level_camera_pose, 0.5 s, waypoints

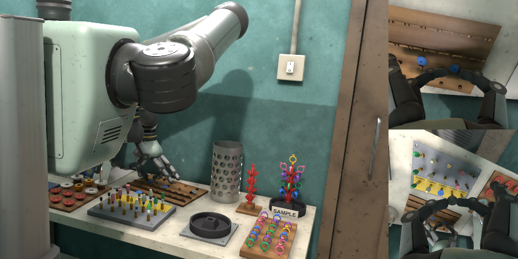R -183 362 1037, -5 100 -1, -100 -5 -4, 14, tips 0 -18 129, 23 77 145, 0 13 131, -23 82 144. L -133 478 1268, 8 100 -5, -88 9 46, 21, tips 0 20 129, 23 -103 129, 0 -18 130, -23 -102 129. Base. Camera 500, 1 22 98, 100 -5 0
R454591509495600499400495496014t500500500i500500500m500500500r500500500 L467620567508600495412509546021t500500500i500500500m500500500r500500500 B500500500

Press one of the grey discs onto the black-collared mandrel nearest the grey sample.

R441607514495600500401495487000t500506497m500492495 L467620567508600495412509547021r500500501 B500501500
